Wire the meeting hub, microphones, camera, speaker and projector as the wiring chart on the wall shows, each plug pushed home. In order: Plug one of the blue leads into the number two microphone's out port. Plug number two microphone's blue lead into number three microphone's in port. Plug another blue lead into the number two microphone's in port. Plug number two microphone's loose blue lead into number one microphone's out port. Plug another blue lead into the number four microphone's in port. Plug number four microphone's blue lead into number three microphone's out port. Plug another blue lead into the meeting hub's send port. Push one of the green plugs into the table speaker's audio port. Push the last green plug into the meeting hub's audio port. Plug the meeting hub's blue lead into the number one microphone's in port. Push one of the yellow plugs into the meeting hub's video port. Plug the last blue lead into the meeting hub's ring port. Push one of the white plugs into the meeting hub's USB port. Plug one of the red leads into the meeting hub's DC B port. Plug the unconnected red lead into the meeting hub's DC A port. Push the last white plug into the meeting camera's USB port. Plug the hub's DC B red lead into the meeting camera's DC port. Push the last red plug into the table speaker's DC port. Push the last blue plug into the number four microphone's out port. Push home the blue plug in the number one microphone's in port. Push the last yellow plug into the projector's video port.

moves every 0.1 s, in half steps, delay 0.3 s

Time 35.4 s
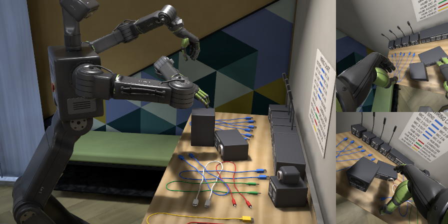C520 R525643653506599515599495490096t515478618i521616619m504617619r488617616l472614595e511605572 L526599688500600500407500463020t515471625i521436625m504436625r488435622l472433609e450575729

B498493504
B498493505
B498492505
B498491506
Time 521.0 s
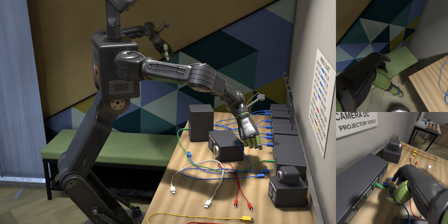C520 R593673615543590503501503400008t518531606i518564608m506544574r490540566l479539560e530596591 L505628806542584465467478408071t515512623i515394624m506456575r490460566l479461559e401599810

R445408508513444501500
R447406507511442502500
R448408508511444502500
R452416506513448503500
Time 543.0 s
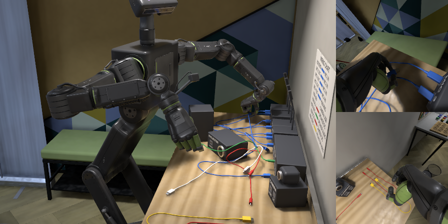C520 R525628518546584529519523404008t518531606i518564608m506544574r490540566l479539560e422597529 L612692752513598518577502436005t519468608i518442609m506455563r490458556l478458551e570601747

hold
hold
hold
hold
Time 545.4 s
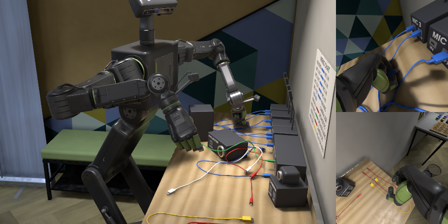C520 R525628519546584529519523404008t518531606i518564608m506544574r490540566l479539560e422598529 L602701736522598499488502401005t519468608i518442609m506455563r490458556l478458551e560602757

Lt501479487i504519487m500500501r500499501
Lt500489495i502508493m500501505r500501504l501502502
Lt499502498i500494498m500500506r500502508l500501504
Lt498507500i498489499m500502508r500501506l500502505
Lt498509501i498489500m500501507r500501503
Lt499507500i499492500r500500502l500500502
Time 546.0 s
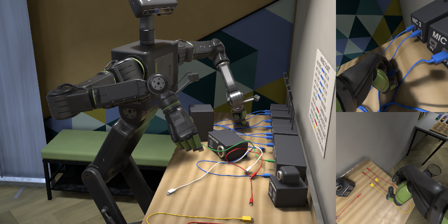C520 R525628519546584529519523404008t518531606i518564608m506544574r490540566l479539560e422598529 L602701736522598499488502401004t519468607i518441608m506455566r490458558l479460552e560602757

Lt500502499i500498500r500500502l501500502
Lm500500501r500500502
Li500501500r500500502l500500502
Ll500500502
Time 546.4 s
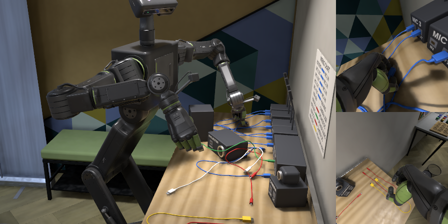C520 R525628519546584529519523404008t518531606i518564608m506544574r490540566l479539560e422598529 L602701736522598499488502401018t517476607i517430607m506457574r490459564l478460557e560602757

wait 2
L499492502
L499480502
L496470502
L490464502500500503500
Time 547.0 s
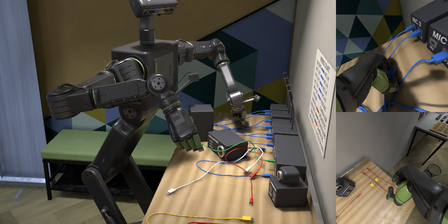C520 R525628519546584529519523404008t518531606i518564608m506544574r490540566l479539560e422598529 L602701736522598499488502401017t517475606i517431607m506457574r490459566l479461560e560602757

L482462503501500508500
L472466505501500514500
L470472504501500514500
L476478503502500513500
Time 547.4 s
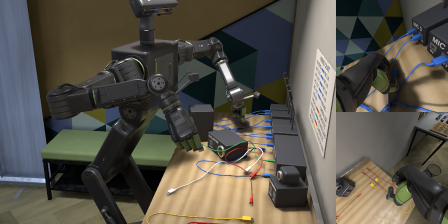C520 R525628519546584529519523404008t518531606i518564608m506544574r490540566l479539560e422598529 L601696736521598499488501401017t517475606i517431607m506457574r490459566l479461560e557601760

L486486501
L494492500500500503500
hold
hold
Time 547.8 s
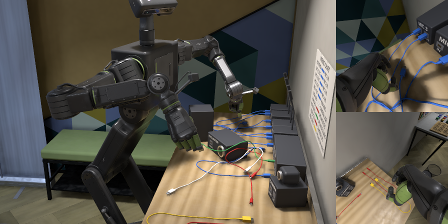C520 R525628519546584529519523404008t518531606i518564608m506544574r490540566l479539560e422598529 L595690737512599500487501401017t517475606i517431607m506457574r490459566l479461560e553599763

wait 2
Lt500500502i500499503m500500501
Lt501506509i500492511m499499512
Lt500518517i501478517m498488533
Lt499530515i503469513m499458547
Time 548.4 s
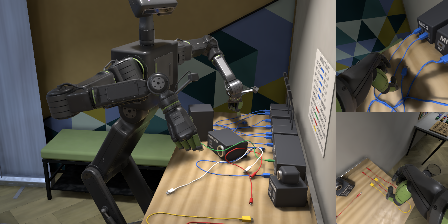C520 R525628519546584529519523404008t518531606i518564608m506544574r490540566l479539560e422598529 L594689737510599500487501401017t517475606i517431608m506457574r490459566l479461560e552599763

Lt500529508i506474505m501445537
Lt498519500i506487499m502451517
Lm502472502
Lt498503499
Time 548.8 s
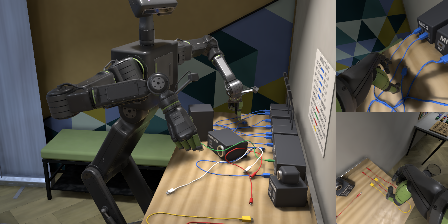C520 R525628519546584529519523404008t518531606i518564608m506544574r490540566l479539560e422598529 L594689737510599500487501401066t517499624i518402626m504433618r490459566l479461560e552599763

Li501497499
hold
L498492499500494500500t500488501i500510500m500512500
L498482499502484501500
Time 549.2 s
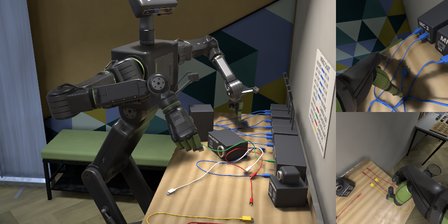C520 R525628519546584529519523404008t518531606i518564608m506544574r490540566l479539560e422598529 L594689737510599500487501401096t515512623i523398625m507394625r490459566l479461560e552599763

L500468497503472503500t500486501i500511500m500512500
L501454496502460504500t500488500i500510499m500512500
L501450493505454504500t500487500i500511500m500512500
L497456495507452504500t500487500i500512500m500512500
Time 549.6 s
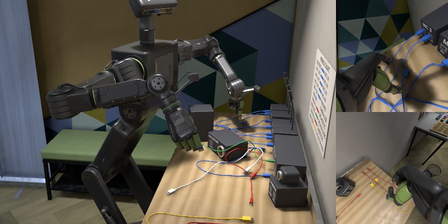C520 R525628519546584529519523404008t518531606i518564608m506544574r490540566l479539560e422598529 L594687737510600502496502400081t515501624i523407626m506404625r490459566l479461560e553599763

L498476493507452501500t500489500i500512500m500512500
L501498487504450498500t500490500i500512500m500512500
L506516481500452497500t500491500i500507500m500511500
L507528480495454496500t500496500i500505500m500505500
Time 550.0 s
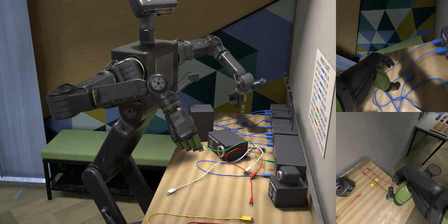C520 R525628519546584529519523404008t518531606i518564608m506544574r490540566l479539560e422598529 L594677736506599508529506405052t515486624i523420625m506419625r490459566l479461560e557598760

L506532484495464496500t500497500i500503500m500503500
L502530491497480497500t500498499m500502499
L500522497t501485496i499507498m500508497r500500498l500500498
Lt500494499i500503499m500503499r500500499l501500500
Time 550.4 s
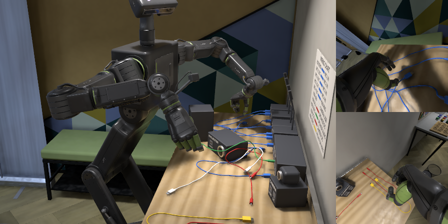C520 R525628519546584529519523404008t518531606i518564608m506544574r490540566l479539560e422598529 L595682732505599510560505420032t515477625i523430625m506430625r490459566l479461560e563599754

L497502500500500500500t501483496i499509498m499508498r500500498l500500498
Lt499507502i501496501m500496502r500500501l500500501
hold
hold
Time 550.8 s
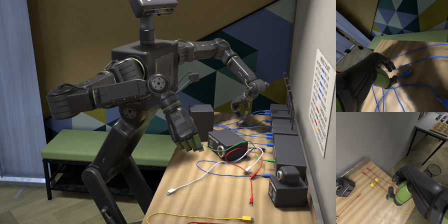C520 R525628519546584529519523404008t518531606i518564608m506544574r490540566l479539560e422598529 L596686732505599509565504424018t516468622i523435624m506435624r490459565l479461559e566601752

L499486504
L498478509
L499484510
L498496509
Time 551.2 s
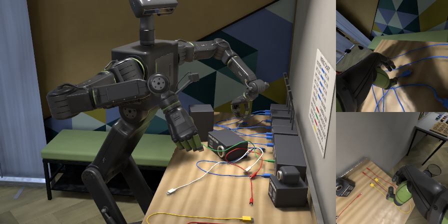C520 R525628519546584529519523404008t518531606i518564608m506544574r490540566l479539560e422598529 L596686732505599510565504424027t515474624i524432625m506432625r490459566l479461559e566601752

L499506507500500497500
L499514504
L499510502500500500500
hold
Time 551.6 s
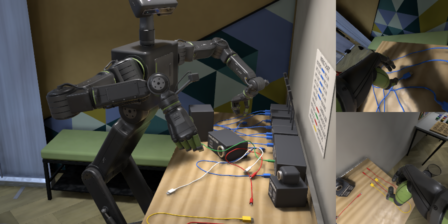C520 R525628519546584529519523404008t518531606i518564608m506544574r490540566l479539560e422598529 L596683733506599509565504424028t515475624i524432625m506432625r490459566l478461559e564600753

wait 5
L498498499
hold
hold
hold
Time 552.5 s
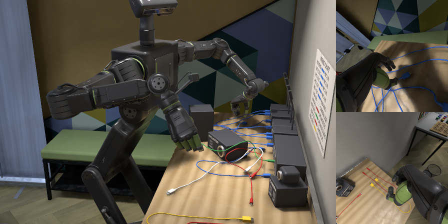C520 R525628519546584529519523404008t518531606i518564608m506544574r490540566l479539560e422598529 L596685733506599509565503424028t515475624i524432625m506432625r490459566l478461559e564601753

L509510508i500501500
L519524514500502500500
L524534515t500499500
L522538514e518510479
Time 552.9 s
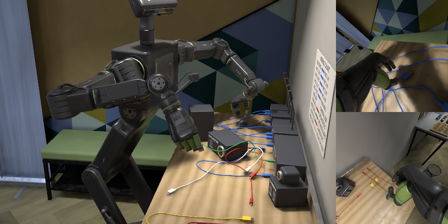C520 R525628519546584529519523404008t518531606i518564608m506544574r490540566l479539560e422598529 L596685733506599509565503424028t515475624i524432625m506432625r490459566l478461559e564601753

L513534509e517504480
L505526504e512506486
L499520502e504510493
L499516502
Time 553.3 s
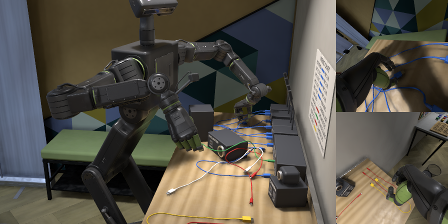C520 R525628519546584529519523404008t518531606i518564608m506544574r490540566l479539560e422598529 L601693736506599510564504423027t515474624i524432625m506432625r490459566l479461559e567603750

L499510502
hold
Lt501501500
Lm500501500
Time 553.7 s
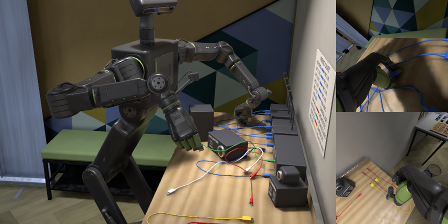C520 R525628519546584529519523404008t518531606i518564608m506544574r490540566l479539560e422597529 L601697737506599510564504423026t514473624i524432625m506432625r490459566l479461559e569604747

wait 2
Lt500497500i500504500m500505500
hold
Lt500496500i500504500
Lt500496500i500504500m500505500
Lt500496500i500504500
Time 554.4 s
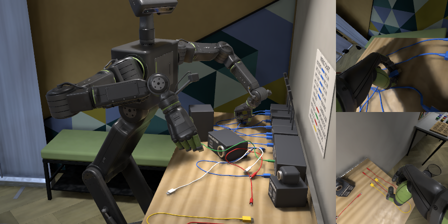C520 R525628518546584529519523404008t518531606i518564608m506544574r490540566l479539560e422597529 L601697737506599509564503423024t515474624i524434625m507434625r490459566l479461559e569604747

Lt500501500i500504500m500504500
Li500505500m500505500
Li500505500
Li500505500m500504500
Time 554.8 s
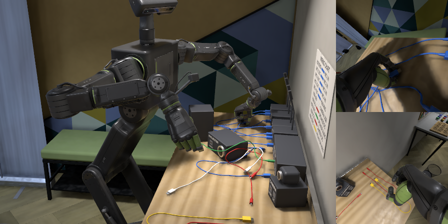C520 R525628518546584529519523404008t518531606i518564608m506544574r490540566l479539560e422597529 L601697736506599509564503423017t515471624i524439625m507440625r490459566l479461559e569604747

Li499500500m500504500
Lm500504500
Lt500498500i500502499m499500500
Lt502477493i498513495m499509495r500500499l500500499
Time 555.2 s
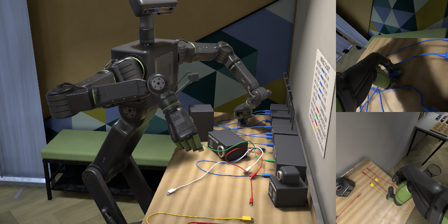C520 R525628519546584529519523404008t518531606i518564608m506544574r490540566l479539560e422597529 L601697737506599509564503423014t515473624i524444626m507444625r490459566l479461559e569604747

Lt505458481i496522490m498518489r500500497l501500497
Lt508448468i494527485m498524484
Lr500500497
Lt508449468i494528485m498524484r500500497l500500498
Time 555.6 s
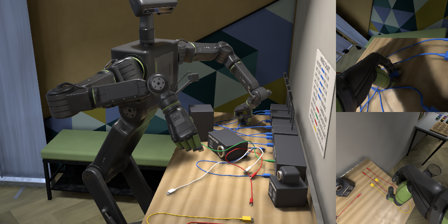C520 R525628518546584529519523404008t518531606i518564608m506544574r490540566l479539560e422597529 L601698737506599509564503423011t515471624i524445625m506445624r490459565l478461559e569604747

Ll500500498
L496502505r500500497l500499498
Lr500500497l501499498
hold
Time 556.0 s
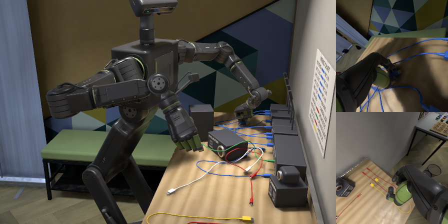C520 R525628518546584529519523404008t518531606i518564608m506544574r490540566l479539560e422597529 L602698736506599509564503423009t514470624i523445625m506446624r490459562l479461556e569604747

Lr500499497l500499498
hold
hold
Lr499499499l500499499
hold
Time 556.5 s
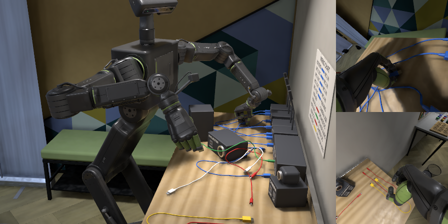C520 R525628518546584529519523404008t518531606i518564608m506544574r490540566l479539560e422597529 L602698737506599509564503423009t514470624i523446625m506446624r491459558l479459553e569604747

hold
L497484503500502500500
L499468502499506502500
L508456497499520502500
L514454493497536503500
L522460496497546503500
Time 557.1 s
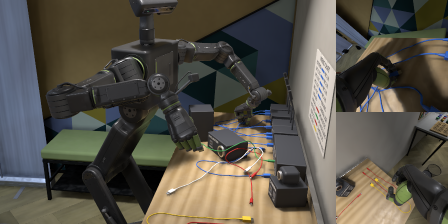C520 R525628518546584529519523404008t518531606i518564608m506544574r490540566l479539560e422597529 L601697737506599510563503423009t514470624i523446625m506445624r490458556l478458551e569604748

L527468502497552503500
L531470513499554502500
L533470520498552499500
L528478519500552497500
